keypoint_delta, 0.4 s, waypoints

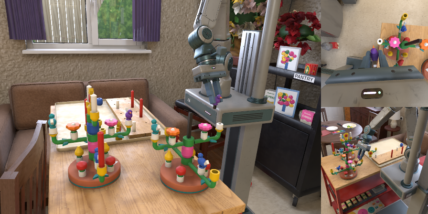R 201 244 823, 26 88 -39, -84 1 -54, 22. Base. Camera 493, 1 32 95, 100 -4 0

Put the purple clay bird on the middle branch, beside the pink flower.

R519521488468499475502499504 B500500500
